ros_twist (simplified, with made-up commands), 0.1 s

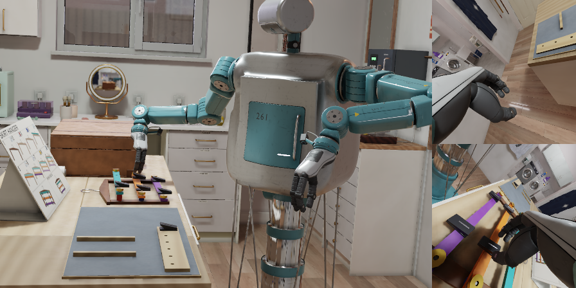R 57 -621 72, 14 -8 -99, 69 72 4, 33, tips 15 23 124, 24 71 125, 6 71 125. L 420 273 172, 0 1 -100, -100 0 0, 34, tips 15 -22 124, 23 -72 125, 7 -72 125. Base. Camera 1704 910 530, -81 -57 -15, -58 81 5

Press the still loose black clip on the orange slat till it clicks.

right_twist: {linear: {x: 0.041, y: 0.031, z: -0.001}, angular: {x: 0.12, y: 0.34, z: 0.01}}
right_gripper: {position: 0.034}
right_thumb: {thumb_x: 0.000, thumb_y: 0.000, thumb_z: 0.000}
right_index: {index_x: 0.000, index_y: 0.000, index_z: 0.000}
right_middle: {middle_x: 0.000, middle_y: 0.000, middle_z: 0.000}
left_twist: {linear: {x: 0.000, y: 0.000, z: 0.000}, angular: {x: 0.00, y: 0.00, z: 0.00}}
left_gripper: {position: 0.034}
left_thumb: {thumb_x: 0.000, thumb_y: 0.000, thumb_z: 0.000}
left_index: {index_x: 0.000, index_y: 0.000, index_z: 0.000}
left_middle: {middle_x: 0.000, middle_y: 0.000, middle_z: 0.000}
cmd_vel: {linear: {x: 0.000, y: 0.000}, angular: {z: 0.00}}
